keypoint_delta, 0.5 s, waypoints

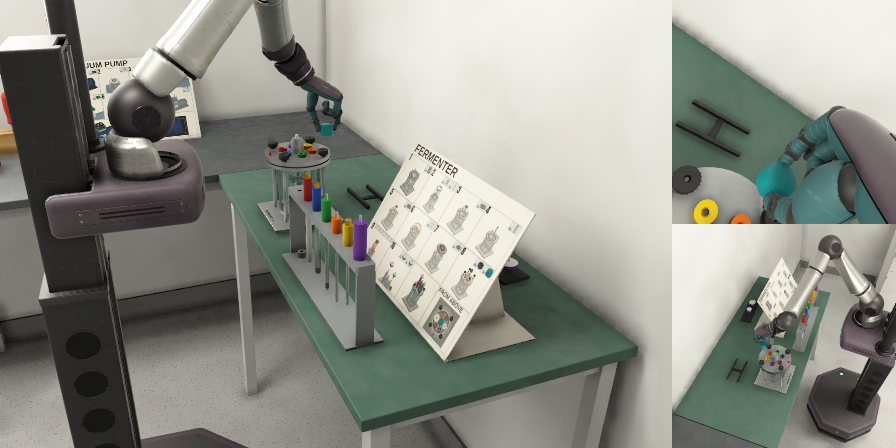R -27 470 1542, 0 100 0, 96 0 29, 12, tips 15 29 124, 15 69 125, 6 45 63, -11 43 56, -22 41 51. Base. Camera 711, 0 43 90, 100 0 0

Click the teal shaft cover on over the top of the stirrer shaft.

R430490496510499502487500495t504536483i506462483r500500500l500500500 B500500500
